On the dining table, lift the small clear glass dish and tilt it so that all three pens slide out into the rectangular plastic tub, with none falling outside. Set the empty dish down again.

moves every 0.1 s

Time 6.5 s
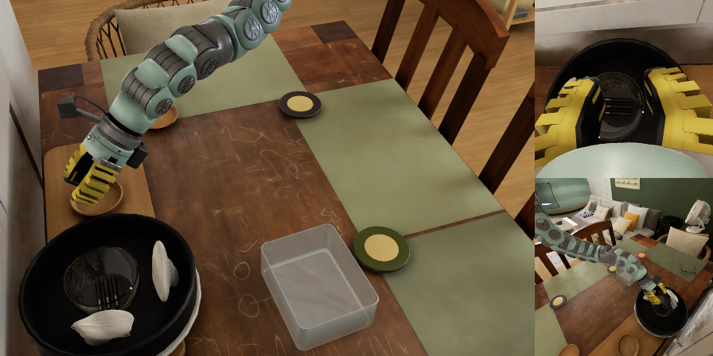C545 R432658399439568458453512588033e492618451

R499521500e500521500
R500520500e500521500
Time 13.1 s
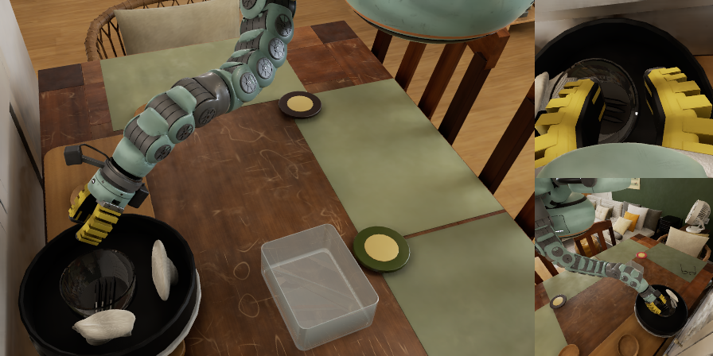C545 R430678397439568458453512588033e490643448

R503509501500503499500
R506519501501506497500
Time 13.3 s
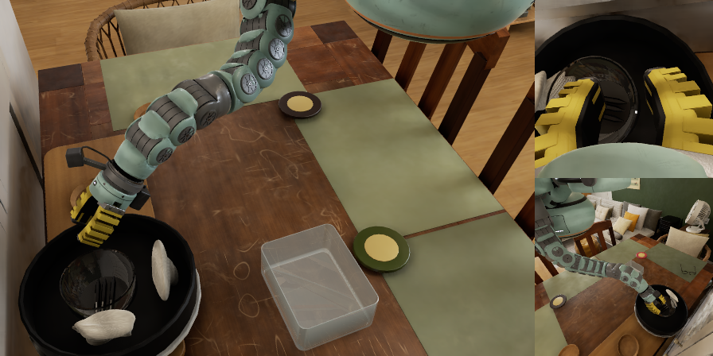C545 R430680397439568459454512588033e490644448

R505530500501506497500
R500537498501505498500
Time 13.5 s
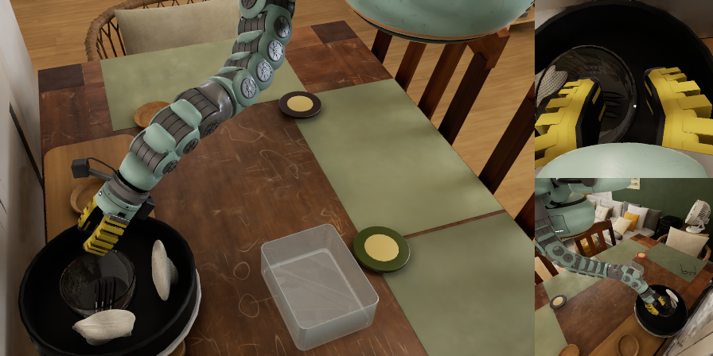C545 R431687397439570463459512591033e490645448

R496539497500503499500
R495534496
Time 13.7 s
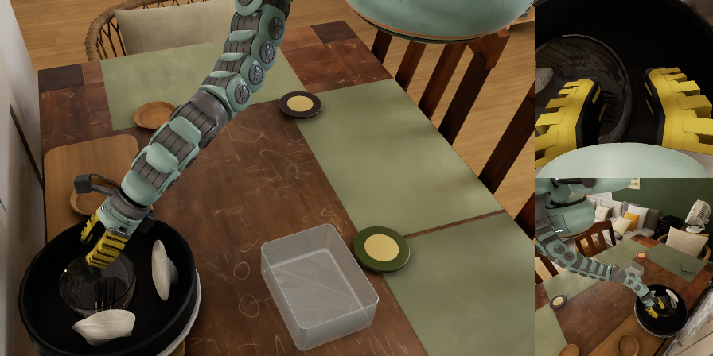C545 R430695396438570465461512591033e487646447

R496525497
R497516498
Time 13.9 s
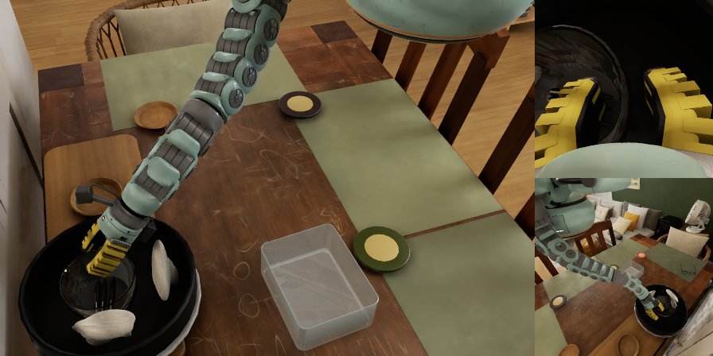C545 R430700396438570465462512592033e484646446

R498507499500500499500
R499501499
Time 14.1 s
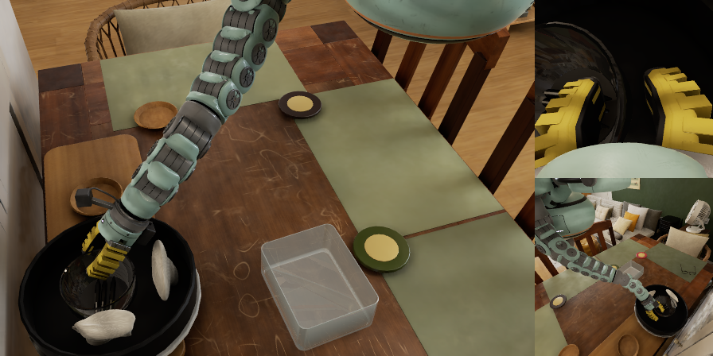C545 R429701396438571465462512592033e482646445

hold
R501501500500500500466
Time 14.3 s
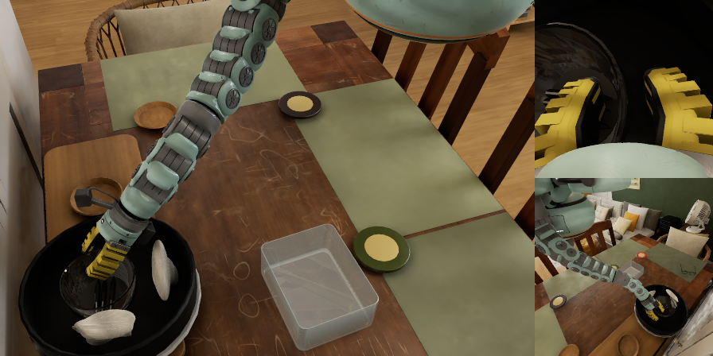C545 R429701396439571465462512592033e482645445

hold
R500500500
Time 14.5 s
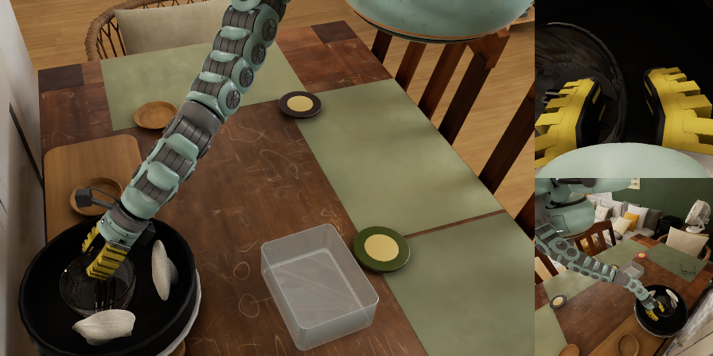C545 R429701396438571465462512592033e482645445

hold
hold
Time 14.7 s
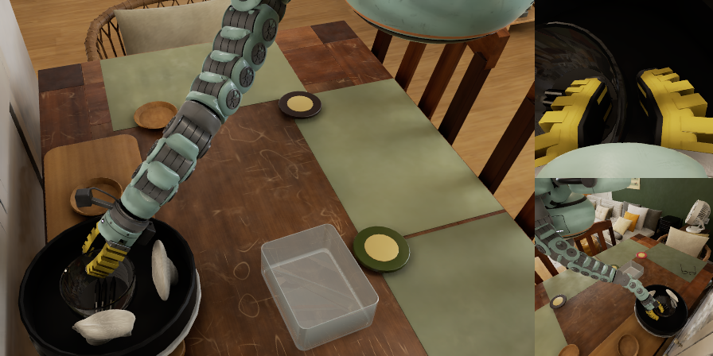C545 R429701396438571465462512592019e482646445

hold
hold
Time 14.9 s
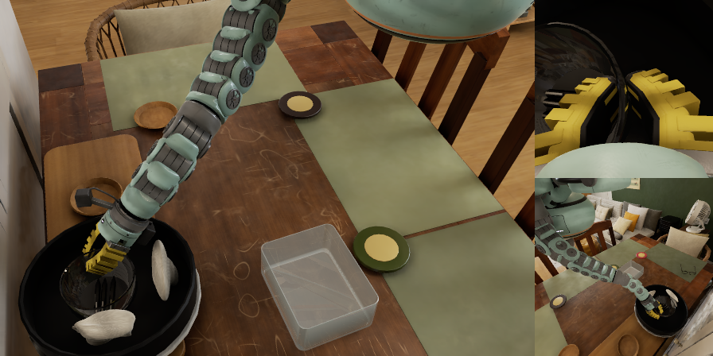C545 R429701396438571465462512592005e482646445

hold
hold
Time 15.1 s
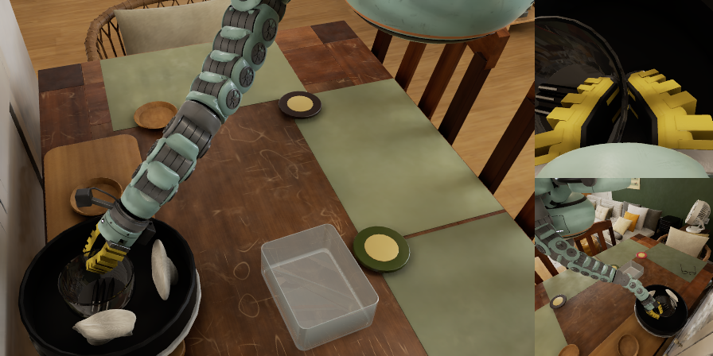C545 R429701396438571465462512592002e482646445

hold
hold
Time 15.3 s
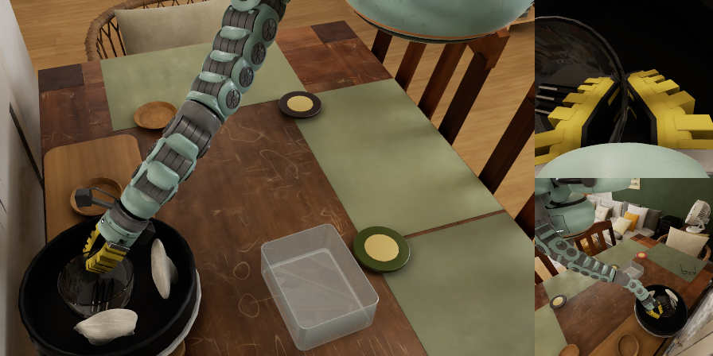C545 R429701396438571465462512592002e482645445

R500496500
R500490500
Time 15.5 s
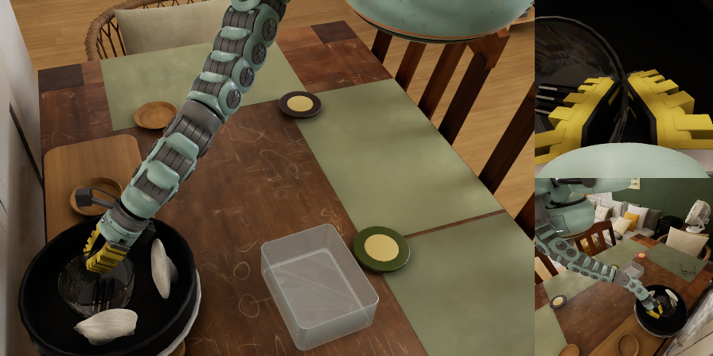C545 R430701396439571465462512592001e483646445

R499478500
R498468499
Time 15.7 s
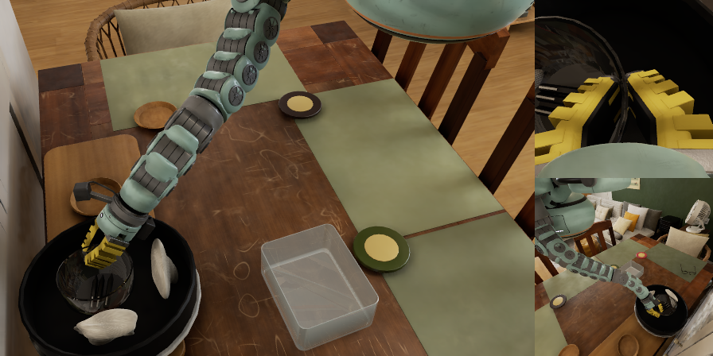C545 R430697396439571465461512591001e484646446

R499461500
R500460501
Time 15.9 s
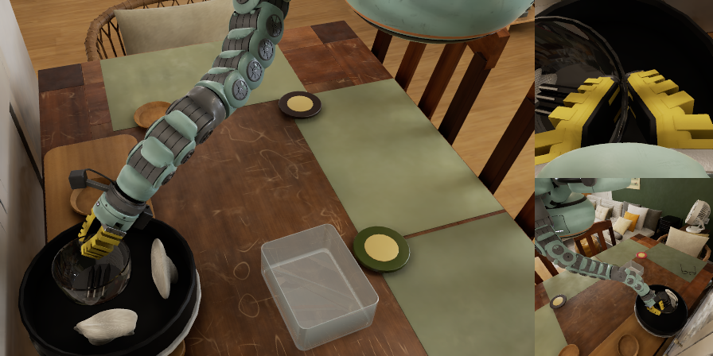C545 R430690396439571465461512591001e486644446

R499464500
R499474501
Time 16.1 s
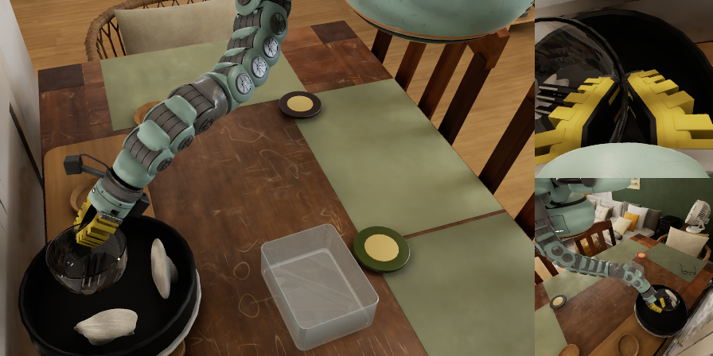C545 R430681396439571465461512591001e488642446

R499486500
R499494500
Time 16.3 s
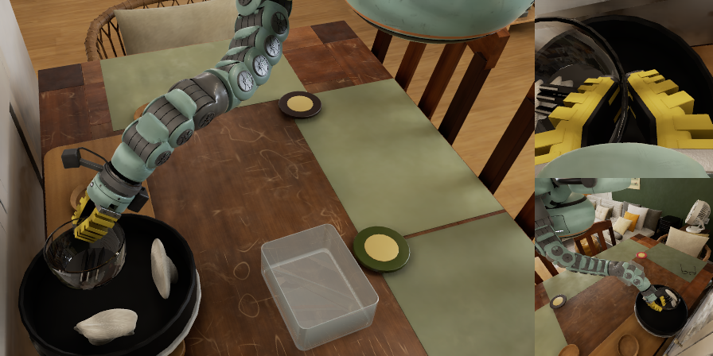C545 R430679396439571465462512592001e489641446

hold
hold
hold
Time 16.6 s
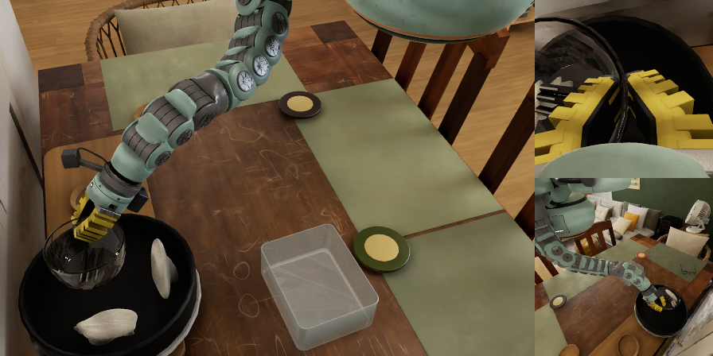C545 R430679396439571465462512592001e488641445

R507499500
R517499499
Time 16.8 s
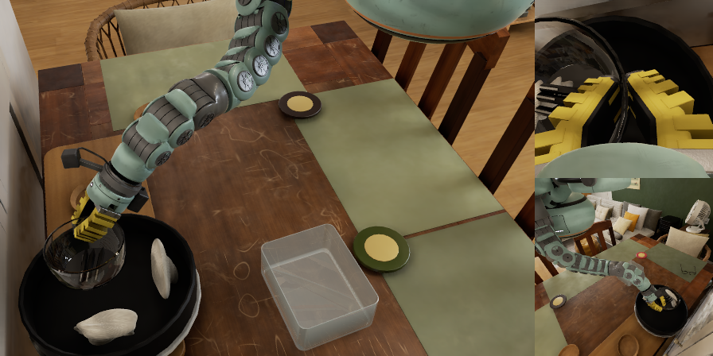C545 R430679396438571465462512592001e489641445

R534500498
R546500497499502500500
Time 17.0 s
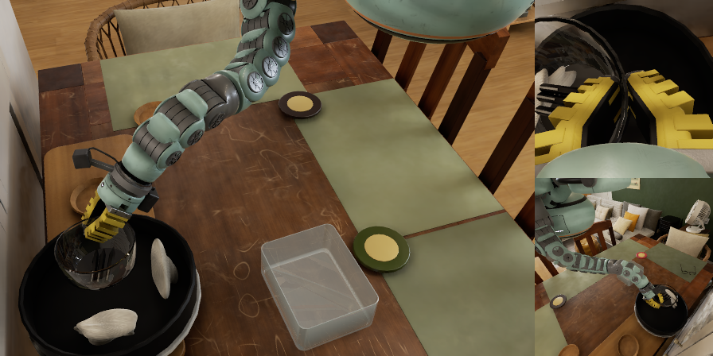C545 R436679396438570464461512591001e495642445

R556501498499504499500
R559500498500506500500
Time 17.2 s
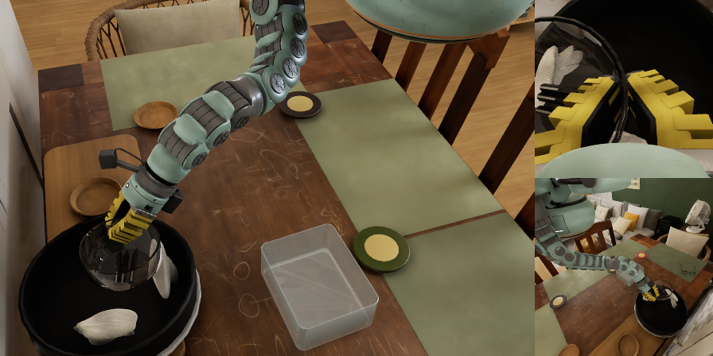C545 R447679396438570465463513592001e505643445

R560501498500506500500
R559499497499507500500
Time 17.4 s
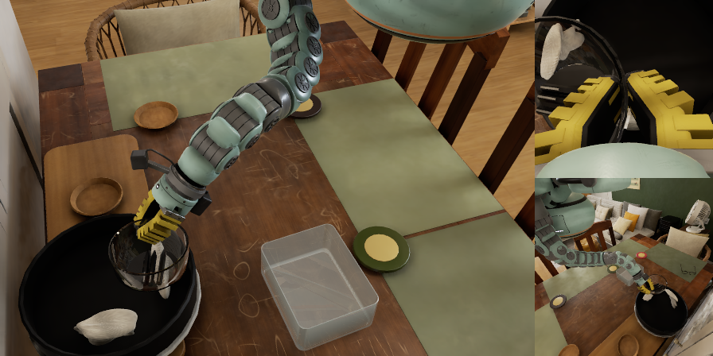C545 R458679395437570468467513593001e515644446

R560501499500507499500
R560500499500507499500
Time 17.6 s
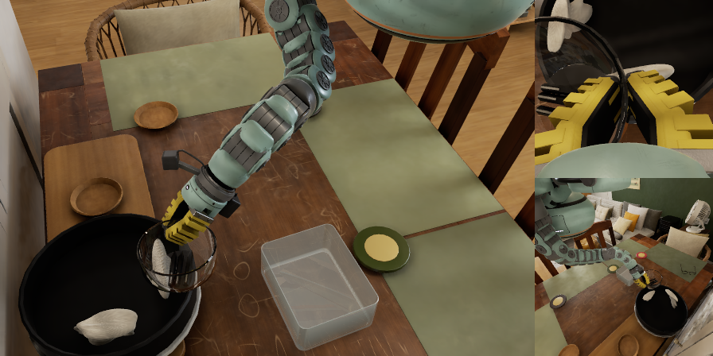C545 R467679395436570470470513595001e524644446

R560500499500508500500
R559500499499508500500
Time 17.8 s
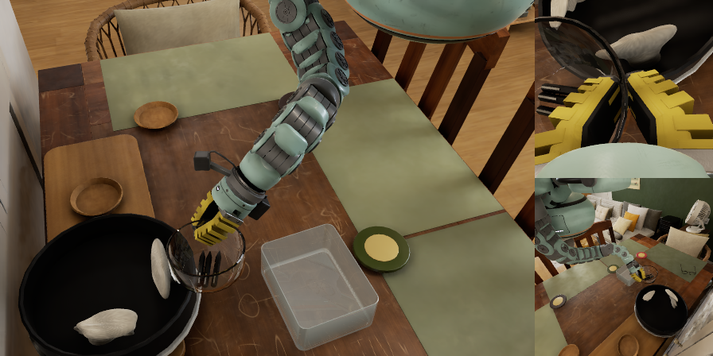C545 R479679395435571473475513596001e531643447

R560500500500507500500
R560500501500507499500
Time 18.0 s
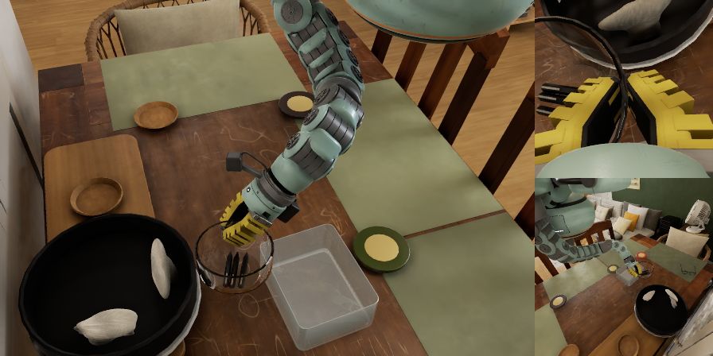C545 R494679396433571478481512597001e538643447

R560500501500507497500
R559503502500507493500
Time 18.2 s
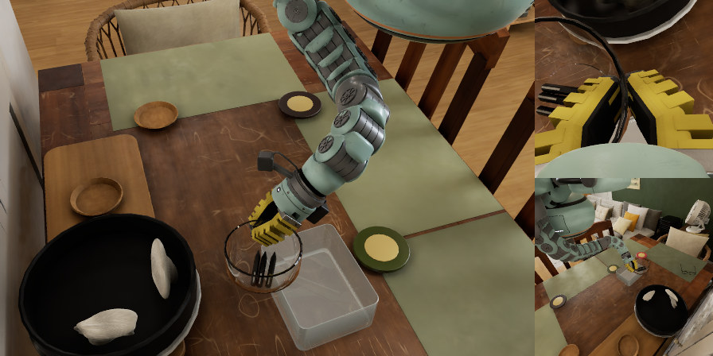C545 R505679396433571481485512598001e543641446

R558505503501507488500
R557505502501507483500
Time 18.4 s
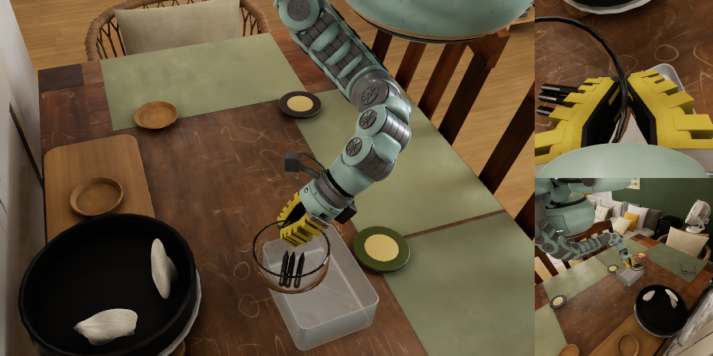C545 R517681397437576484491513599001e547638445

R556505503502507481500
R553505503501507480500
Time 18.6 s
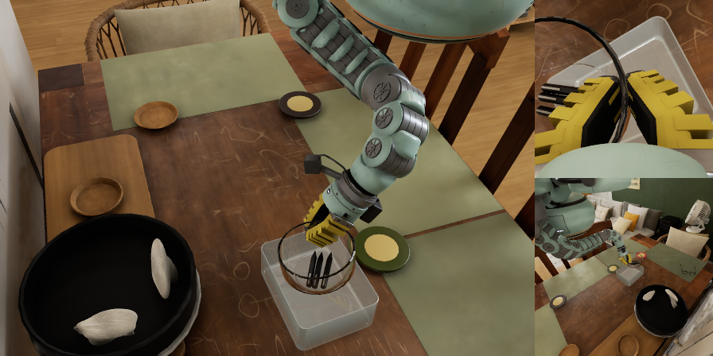C545 R528682397447584488497512599001e548633443

R548505503501506479500
R541503502500507479500
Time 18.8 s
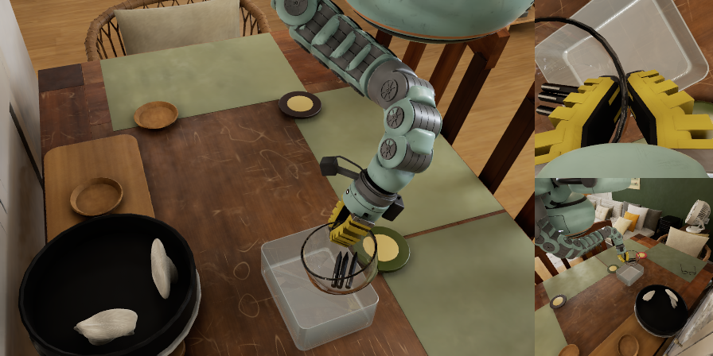C545 R538683398458590491503511599001e549630441

R533499500499507479500
R525498499499507479500
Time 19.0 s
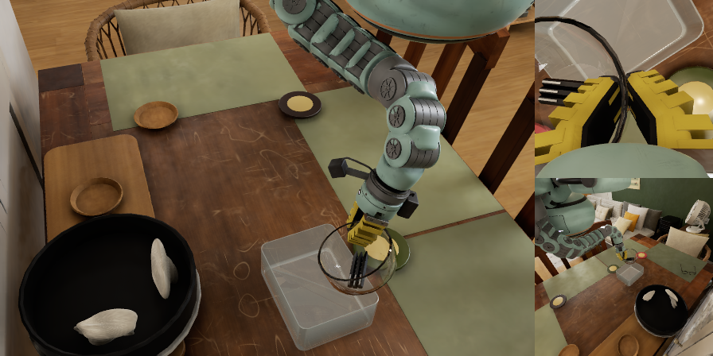C545 R545683398471595493509510599001e548629441

R515498499498506479500
R508498498497506480500
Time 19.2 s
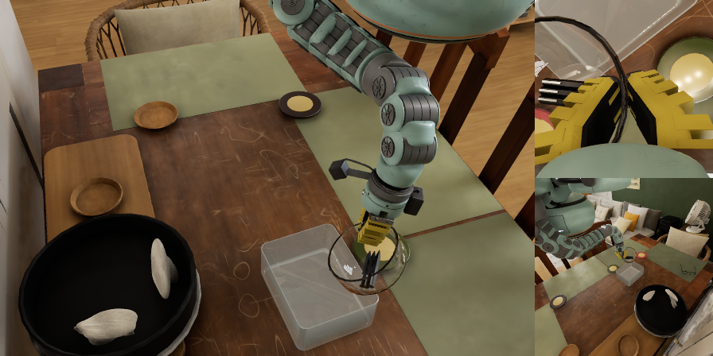C545 R549683398485599493515509598001e546628441

R502498498497507481500
R499498498497507481500
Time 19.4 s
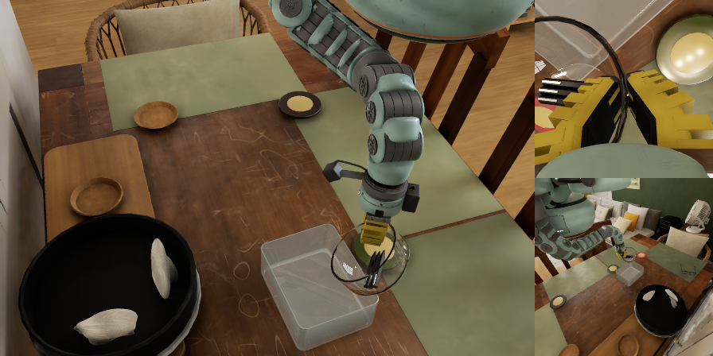C545 R550682398498600492521509597001e545629442

R496498497496507481500
R496498498495506481500
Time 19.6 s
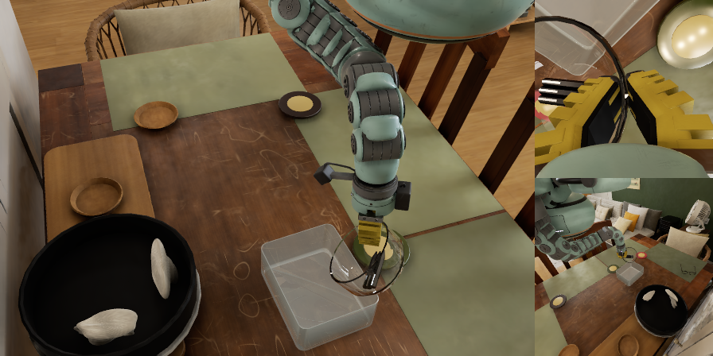C545 R549682397511599489527508596001e542630444

R495499498494506481500
R495500498494507481500
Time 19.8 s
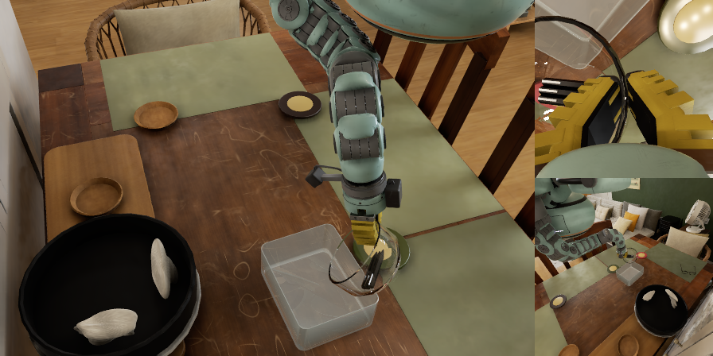C545 R548682397523596485532507595001e540631445

R494501499494507482500
R495501499493507482500
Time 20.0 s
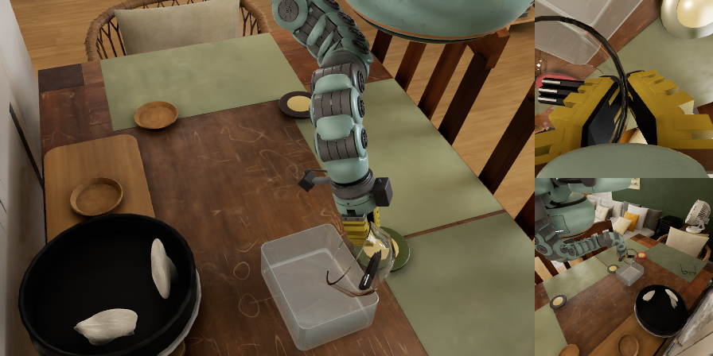C545 R547682397534592480538506592001e538632447

R494501500492507482500e487525511
R494501501492507482500e486526512
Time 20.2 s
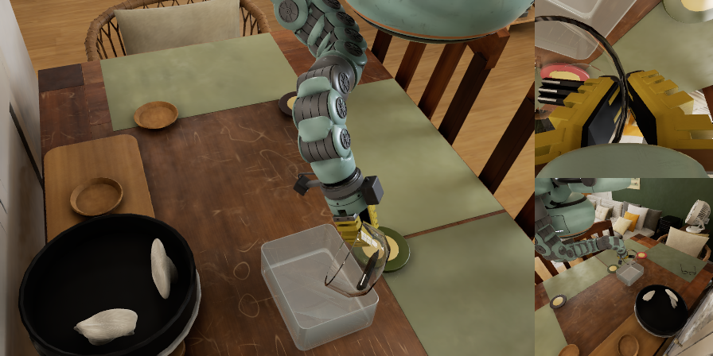C545 R546683397545585474543505590001e536636449

R493499500491507483500
R495500501492507482500
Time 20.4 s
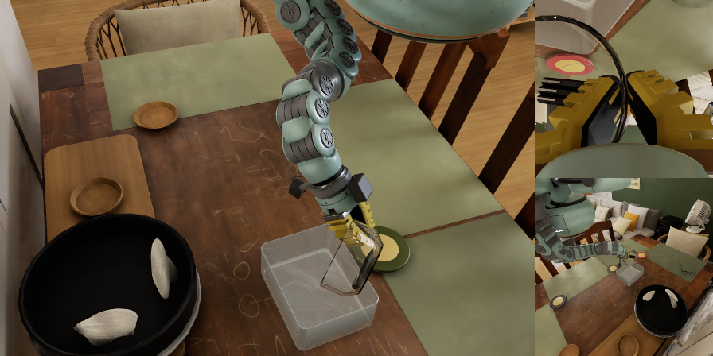C545 R545682397553578466548505588001e533640452

R494501502491507483500e490517514
R493499502490507484500e491518514
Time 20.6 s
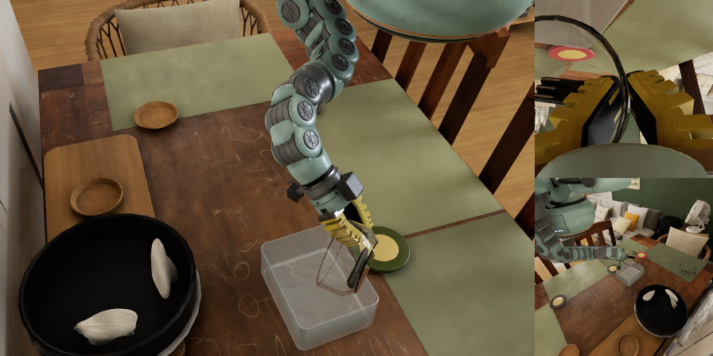C545 R544682397560569459553504585001e531643454

R493500503490507484500
R494499503490507483500
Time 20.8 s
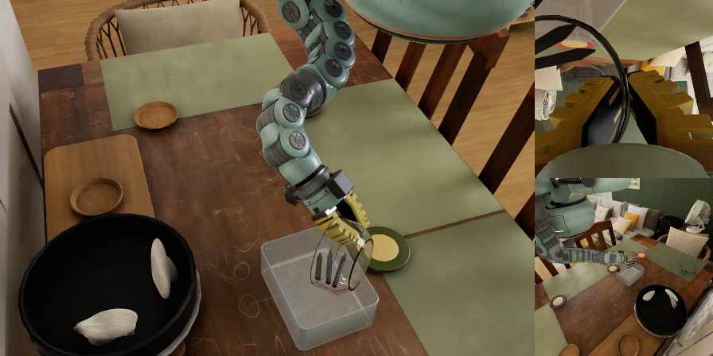C545 R542683398565559452558503582001e530646457

R493500503489507483500
R493500504489507483500
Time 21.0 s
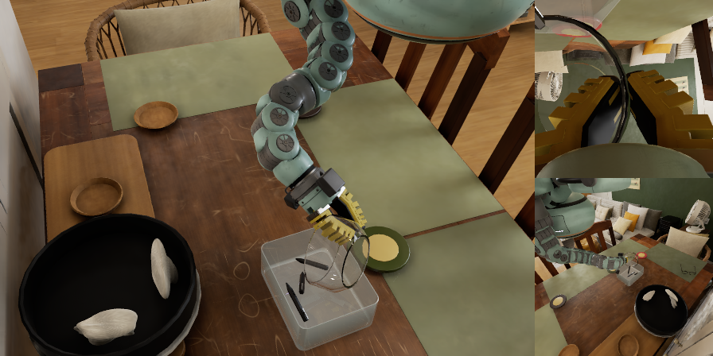C545 R541682398569547445562502579001e528649459

R494501505489507484500
R495502505489506484500
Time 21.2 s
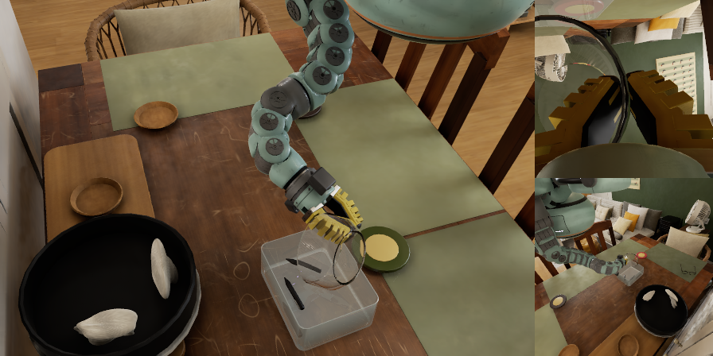C545 R540683399571535438566500575001e527652462

R494503505489506485500
R495502505489505486500
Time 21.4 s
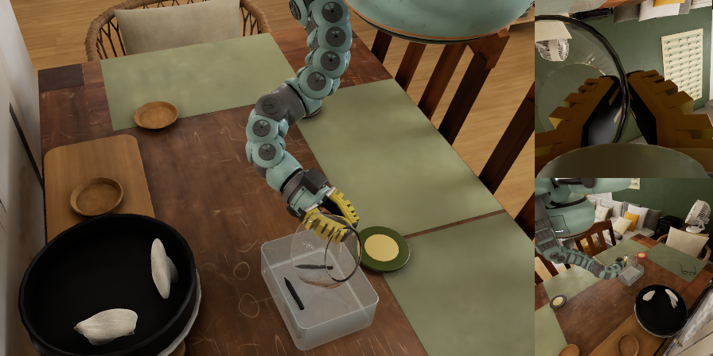C545 R539683400571522433569498572001e526655463

R496502504492504489500
R497501502494503493500
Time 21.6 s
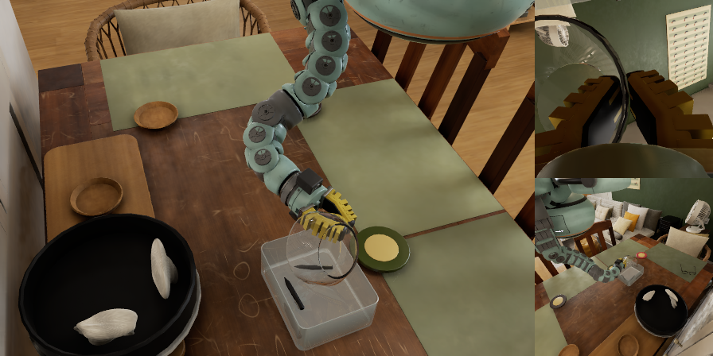C545 R538683401570512430571497570001e525658465

R499500501497502497500
hold
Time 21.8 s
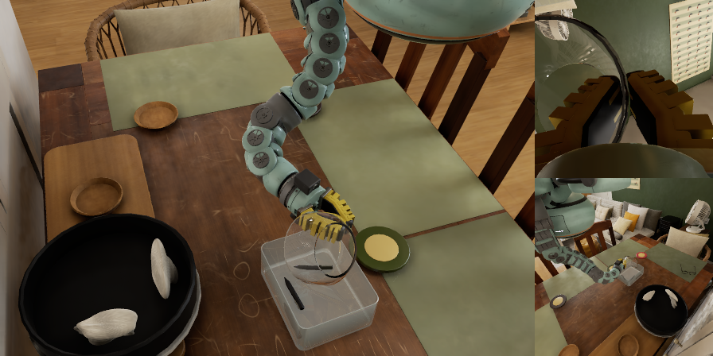C545 R538684401569508428572496569001e525659465

hold
hold
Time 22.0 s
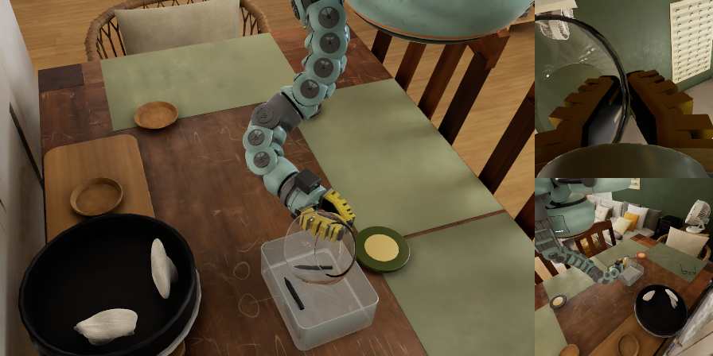C545 R538684401569508428572496569001e525659465

R501499499501498502500
R502499498504497505500
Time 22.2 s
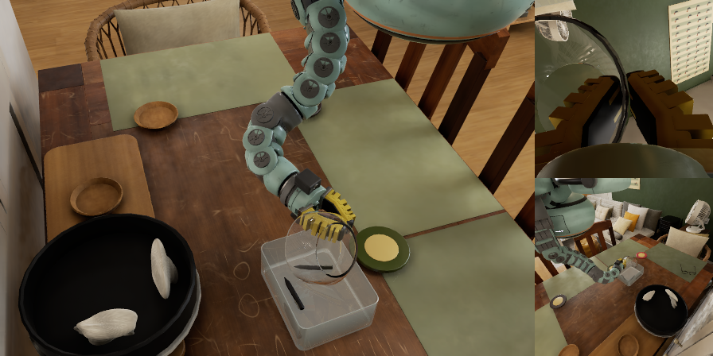C545 R538683401570510429571496570001e525659465

R503497496507496510500
R504496495509495514500
